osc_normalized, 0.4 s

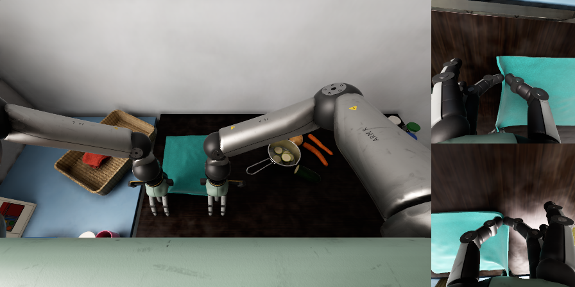R 361 -4 800, 0 0 -100, -100 0 0, 0, tips 0 -10 144, 23 78 145, 0 7 145, -23 78 146. L 360 201 800, 1 1 -100, 100 0 1, 0, tips 0 12 143, 23 -78 145, 0 -5 143, -23 -78 145. Base. Head 0 57. Camera 125 1 1530, 54 0 -84, 0 -100 0

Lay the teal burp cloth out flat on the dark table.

[-0.203, 0.001, -0.085, 0.000, 0.000, 0.000, 1.00, 0.000, 0.000, 0.000, 0.000, 0.000, 0.000, 0.000, 0.000, 0.000, 0.000, 0.000, 0.000, -0.204, 0.000, -0.079, 0.000, 0.000, 0.000, 1.00, 0.000, 0.000, 0.000, 0.000, 0.000, 0.000, 0.000, 0.000, 0.000, 0.000, 0.000, 0.000, 0.000, 0.000, 0.000, 0.000, 0.000]
